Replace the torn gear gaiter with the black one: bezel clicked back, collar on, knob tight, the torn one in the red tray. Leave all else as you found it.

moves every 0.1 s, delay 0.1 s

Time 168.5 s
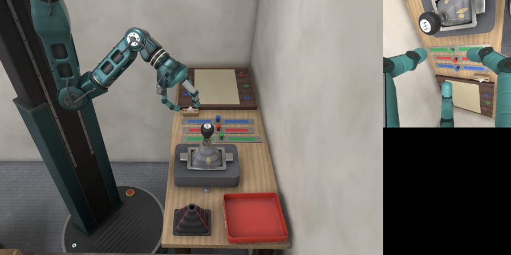C542 R498652442542591500435530570065t500459653i535520653m465520653e408641440

B528500495
B523500495
B518500496
B512500497
B506500498
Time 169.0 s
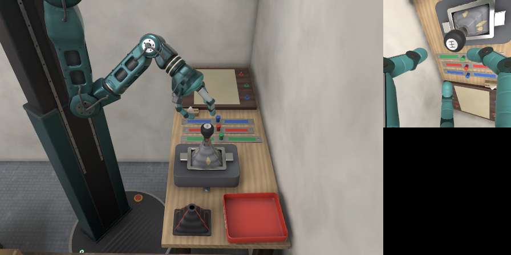C542 R507652434542591500436530571065t500459653i535520653m465520653e418641433

hold
hold
hold
hold
hold
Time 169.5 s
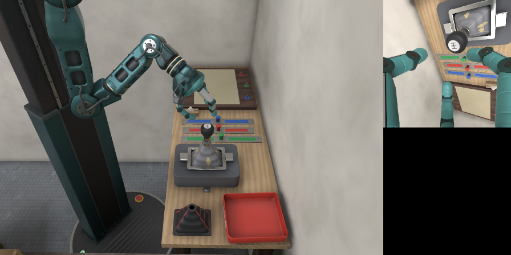C542 R507651434543590499436530571065t500459653i535520653m465520653e418641432

R502503499501502503500t500504500i497498500m503498500
R502506499501505506500t500506499i493496499m507496499
R503508499502508508500t500518494i478488492m522488492
R503510499502510510500t500501500i499500500m501500500
R504511498503511511500
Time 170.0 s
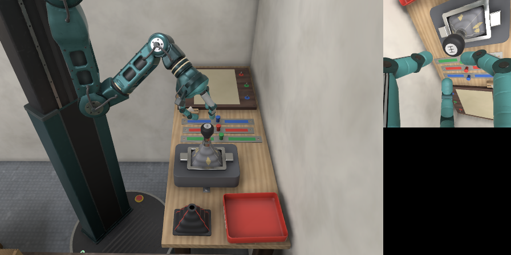C542 R508655433532595498442521578036t500471650i522513649m478513649e426641435

R505512498503511512500t500491503
R505513497503511513500i505503501m495503501
R504513497503512513500
R503511498503511512500
R503510498502510510500t500501500i499500500m501500500
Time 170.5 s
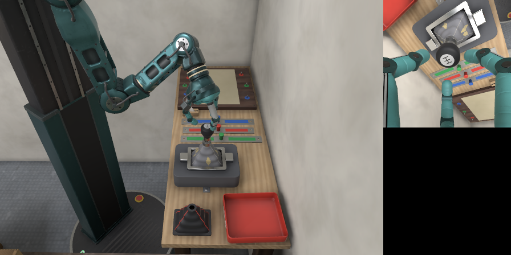C542 R509662432508600499457504590058t500463653i532519652m468519652e442639438

R503510498501509507500
R502509499501508505500
R500509499501508502500
R500510499500508500500
R499509500500507500500
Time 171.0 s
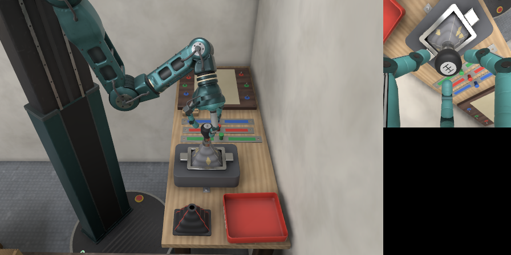C542 R510668431500600500472500596056t500464653i531518652m469518652e446638438

R500507501500505500500
R500504500500503500500
R500501500
hold
Rt500503500i498499500m502499500
Rt500506500i496498500m504498500
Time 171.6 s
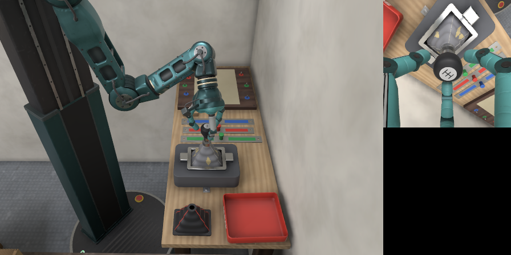C542 R510670432500600500477500597055t500464653i531518652m469518652e446638438

Ri496498500m504498500
Rt500506500i496498500m504498500
Rt500506500i496498500m504498500
Rt500506500i496498500m504498500
Rt500506500i496498500m504498500
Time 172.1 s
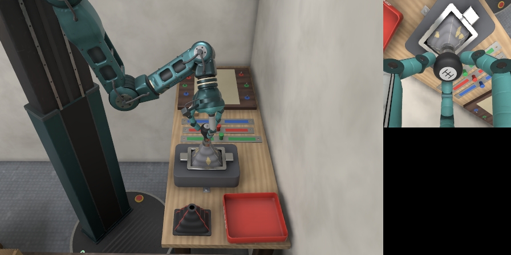C542 R510670432500600500477500597040t500473653i525515652m474515652e446638438

Rt500501500i499500500m501500500
Rt500516493i481489491m519489491
Rt500530483i465480476m536479476
Rt500539474i456474462m545474462
hold
Ri457475464
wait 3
R500499501500486500500
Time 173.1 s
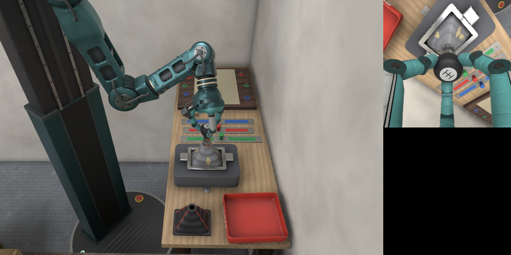C542 R510670431500600500477500597035t500477652i523513651m476514652e446638438

R500499501500471500500
R500499501500463500500
R500499501500460500500
R500499501500459500500
R500499501500459500500
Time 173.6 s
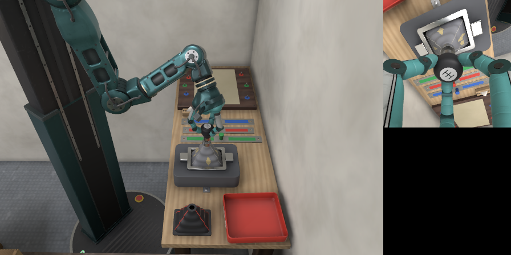C542 R510670432500600500433500574035t500477652i523513651m476514652e439640436

R500499500500462499500
R500499500500467499500
R500499500500480500500
R500499500500493500500
hold
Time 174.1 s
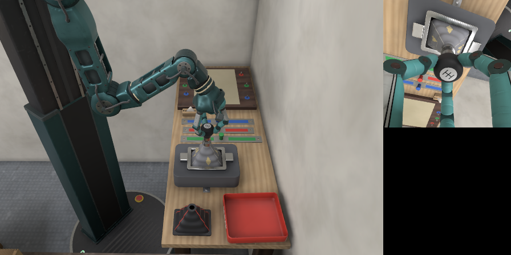C542 R510670432500600500402500521035t500477652i523513651m476514652e434641434

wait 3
R499499500
hold
hold
Rt500520490i475486486m526485485
Rt500499500i499500500m501500500
Ri501500500m499500500
R499499500t500499500i501501500m499501500
Rt500499500i501501500m499500500
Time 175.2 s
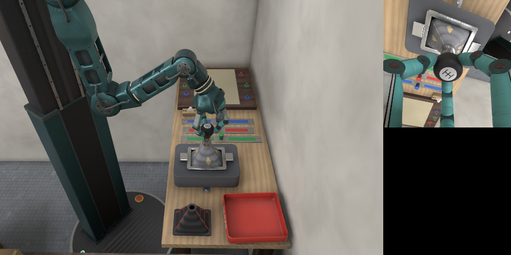C542 R510669432500600500402500521040t500474652i525514652m474515652e434641434

Rt500499500i501501500m499501500
Rt500492500i506503500m494503500
Rt500490500
Rt500493500i504502500m497502500
Rt500498500
R498501500500501500500t500498500i503502500m498501500
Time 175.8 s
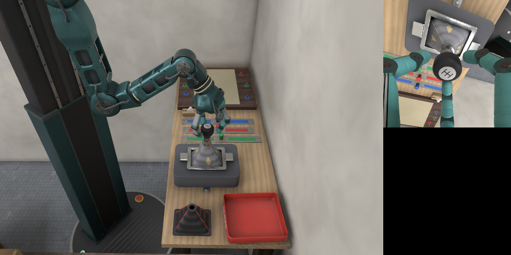C542 R510669432500600500402500521054t500464652i530517652m469518652e434641434

R495503501500504500500
R491503507500505500500t500498500
R489502515
R488500518
R485500516
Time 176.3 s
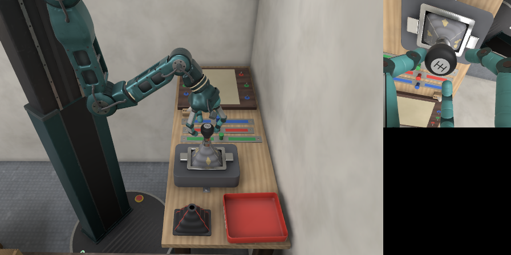C542 R506670436501600500403501526062t500458653i533519652m467519652e430641435

R482501510t500506499
R479501503t500509498
R478501494t500512498
R479501484t500513498
R484500475t500509499
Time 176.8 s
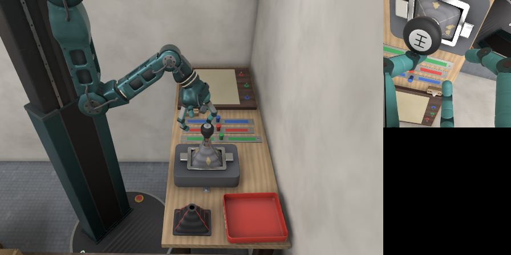C542 R497670440500600501403500523056t500467651i533519652m467519652e421641434

R494500471
R506501475t500495501
R515502483t500492502
R520501492t500490502
R522500500t500487503
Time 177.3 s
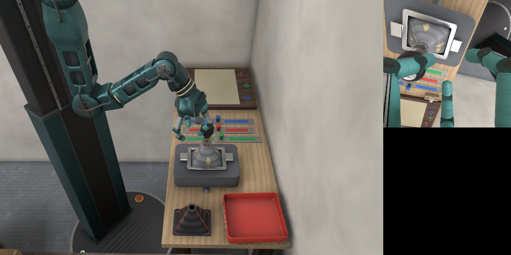C542 R499670428500600500403500526054t500471650i533519652m467519652e423641434

R521500508t500487503
R519500516t500489503
R512502517t500495501
R505501510t500500501
Rt500502500
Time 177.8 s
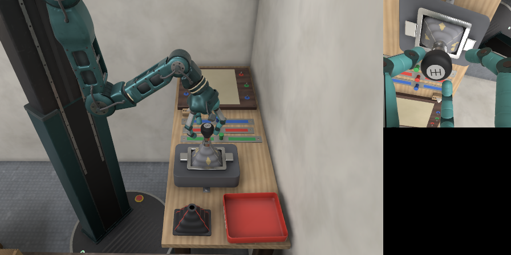C542 R506670433500600500403500526064t500456654i533519652m467519652e429641434

R499499498t500503499
Rt500504499
R499500503t500505499
R498500512t500506499
R494500516t500507499
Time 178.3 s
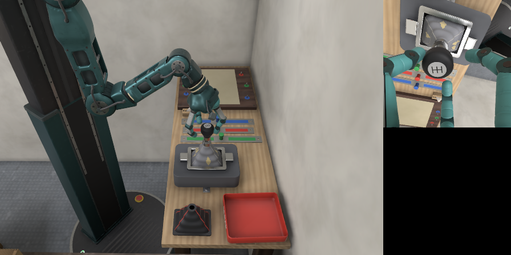C542 R506670434500600500403500525063t500456653i533519652m467519652e430641434

R488500516t500508498
R482500510t500510498
R478500503t500511498
R477500493t500513498
R479500483t500512498
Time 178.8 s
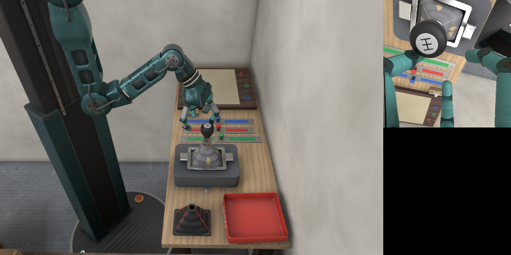C542 R499670441501600501403500523059t500463652i533519652m467519652e423641434

R486500475t500506499
R496500473t500498500
R506501478t500493502
R514501485t500490502
R519501493t500488503
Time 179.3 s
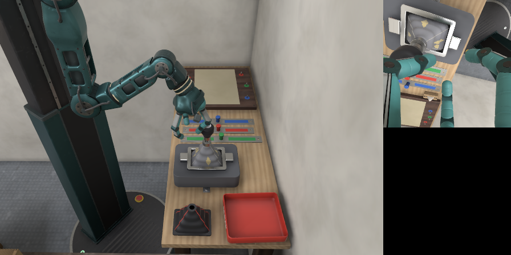C542 R497670429500600500403500526052t500473650i533519652m467519652e421641434

R522501500t500486503
R521501508t500486503
R518501516t500488502
R511502521t500494501
R504501521t500500501
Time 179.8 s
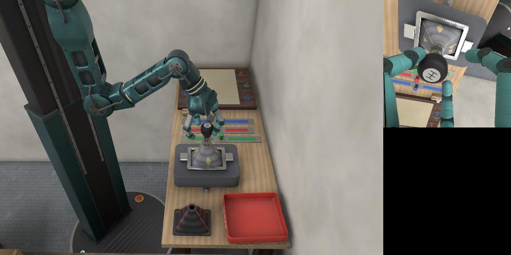C542 R506670432500600500403500526064t500455653i533519652m467519652e429641434

R496499517t500503500
R488499512t500504500
R484499507t500505499
R480500502t500509499
R479500494t500513498
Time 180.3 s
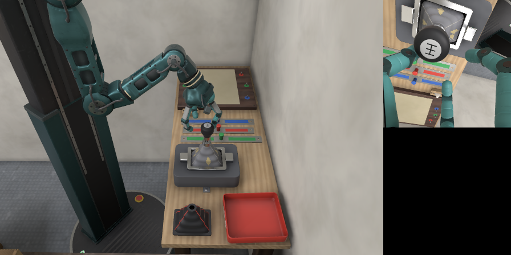C542 R502670440501600500403501525067t500450654i533519652m467519652e427641434

R479500485t500516498
R482501475t500517498
R489501467t500510498
R502500469t500498501
R514501478t500493502
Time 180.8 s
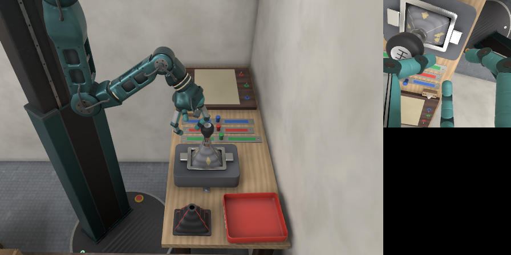C542 R495669431501600500403501524053t500472650i533519652m467519652e420641434

R521502491t500492502
R521500502t500492501
R518499510t500491501
R515499517t500491501
R510501516
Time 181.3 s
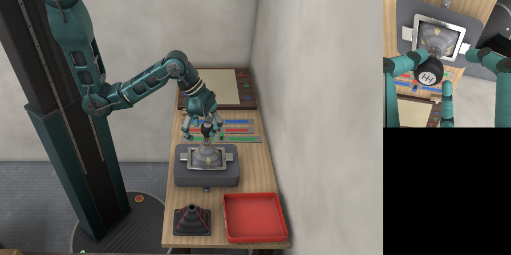C542 R505669431500600500404500526062t500458653i533519652m467519652e429641434

Rt500502500
Rt500504500
R499500499t500504500
Rt500505500
Rt500505500
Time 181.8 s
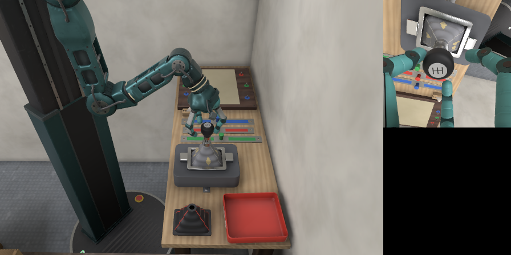C542 R506670433500600500403500525062t500458653i533519652m467519652e430641434

R498500504t500506499
R498499510t500506499
R495499514t500507499
R491500515t500508498
R486500512t500509498
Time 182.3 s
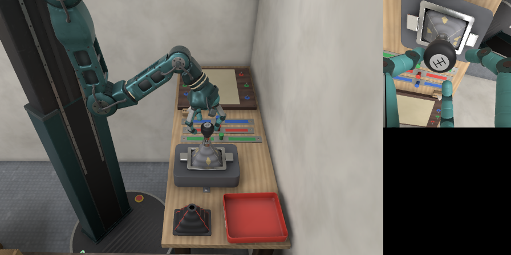C542 R506669438501600500403501525063t500457653i533519652m467519652e429641435

R482500507t500511498
R480500500
R480500493t500512498
R483500485
R488500480t500502499
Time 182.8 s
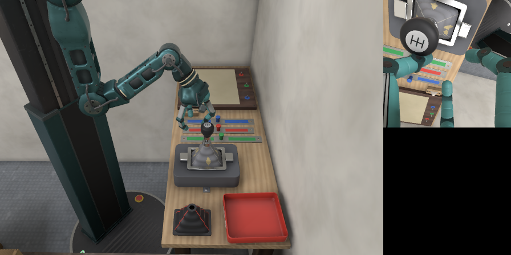C542 R497669439500600500403500524053t500472651i533519652m467519652e422641434

R489500484t500492501i503502500m496502500
R486501494t500487502
R490501492t500486502
R500500477
R515500471
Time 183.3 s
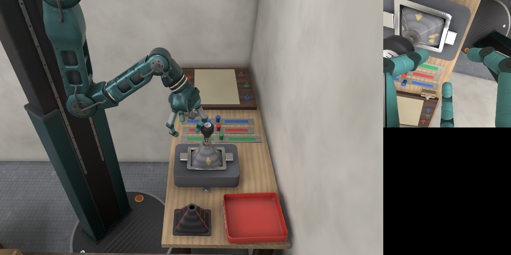C542 R493669431500600500403500525067t500459652i536521652m464521652e416641434

R531500479
R539499496500499500500m501500500
R538496516500496500500t500505499i494497499m506496499
R527496521500503500500t500502500i499499500m502499500
R511498513500519500500t500504500i496498500m504498500
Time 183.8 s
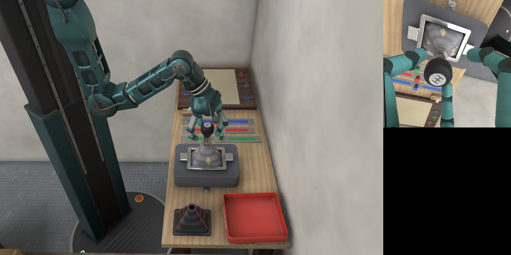C542 R510668431499600500403499526061t500460652i533519652m467519652e434641434

R500499504500532500500t500503501
R498499500500538499500t500504501
R500500499499539500500t500503499i496497499m505497499
R501500499500540500500t500509497i488493496m513493496
R501500500500539500500t500503500i498499500m502499500
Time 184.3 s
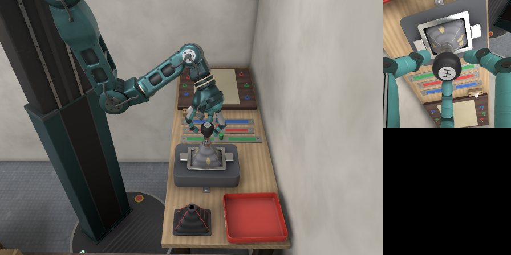C542 R510668432500600500436500576052t500465652i530517651m471517652e439640436

R501500501500536501500t500498502i503502502m496502502
R500500501500526500500t500496502i506504503m493504502
R500500500500512500500m496502501
hold
hold
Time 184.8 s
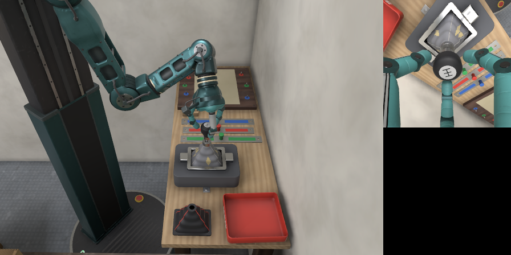C542 R510668432500600500477500597054t500465653i531518653m469518653e447638438

Rt500506500i495497500m505497500
hold
Rt500506500i495497500m505497500
Rt500506500i495497500m505497500
Rt500506500i495497500m505497500
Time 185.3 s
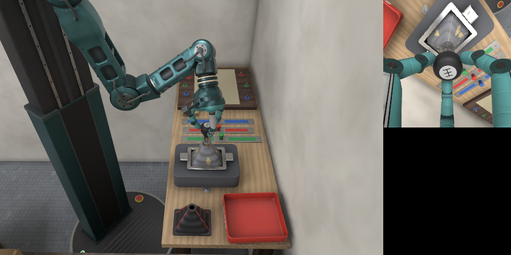C542 R510668432500600500477500597042t500472653i526515653m474515653e447638438

Rt500501500i499499500m505497500
Rt500504498i495497498m504498498
R500500500t500510496i487493494m511494495
Rt500513495i484491493m514492493
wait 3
R500500500500480500500
R500500500500459500500
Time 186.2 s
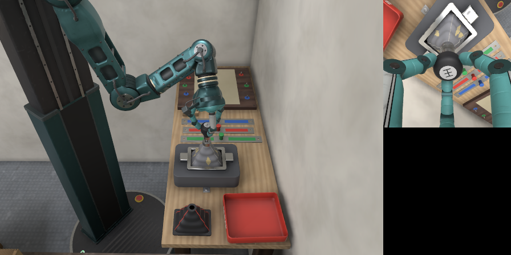C542 R510668432500600501473499596037t500474653i524514653m477513652e447638438

R499499500500451500500
R499499499500454499500t500513495i483490492m515492493
R500498499500472499500t500515494i481489491m517490492
R500497500500490499500t500516493i479488490m519489491
R500497500t500514495i482489492m516491493
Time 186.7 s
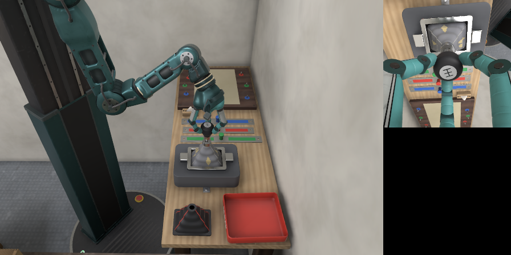C542 R510668432500600500417500555036t500475652i524514653m477513652e437640435

Rt500511496i485491494m513493495
hold
Ri485491493
Ri485491493
hold
R500498500
R500491500500501500500
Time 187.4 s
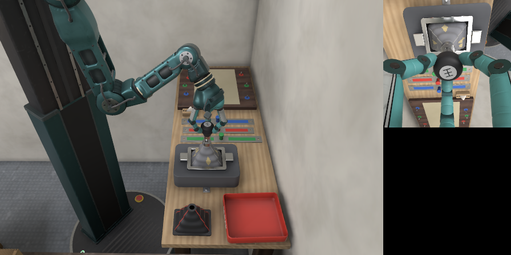C542 R510667432500600500417500555037t500475653i524514653m477513652e437640435

R501485499500503500500
R508488494500507501500
R515496489500512501500t500513495i484490492m515492493
R520506486500515500500t500514494i482489491m517491492
R522514485500517500500t500516493i480488490m519489491
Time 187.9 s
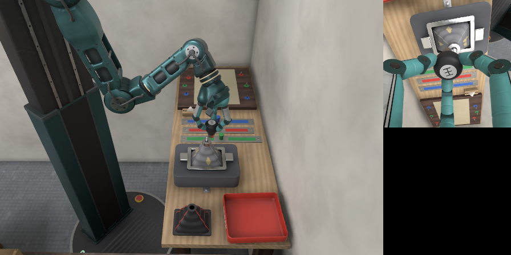C542 R516664428500600500427500569036t500475652i524514652m477513652e446638436

R521518485500518500500i480488490
R520520486500518500500i480488490
R519521487499518500500i480488490
R518522488499518499500
R516524489500517499500
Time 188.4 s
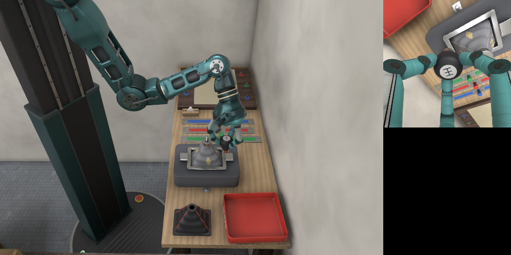C542 R527675421500600500455500589035t500475652i524514652m478513652e456635435

R515525489500517500500
R513525491500517500500
R510525493499516500500
R506522496499514499500
R504518498500511499500
